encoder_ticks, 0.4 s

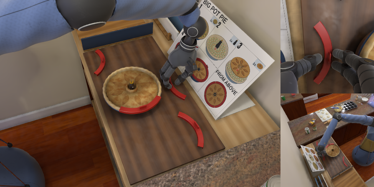R joints -56 131 22 72 -65 40 -40, 753 -714 45, -16 10 -98, -80 57 19, 22, tips 0 -23 177, 15 21 178, -15 21 178. Torso joints 623. Base. Camera 113 -999 819, 51 36 -78, 58 -81 0
1412,3534,2295,2867,1312,2508,1588,22,0,-23,177,15,21,178,-15,21,178,623,0,0,2048

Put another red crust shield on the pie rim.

1433,3513,2302,2905,1331,2450,1616,22,0,-23,177,15,21,178,-15,21,178,623,0,0,2048
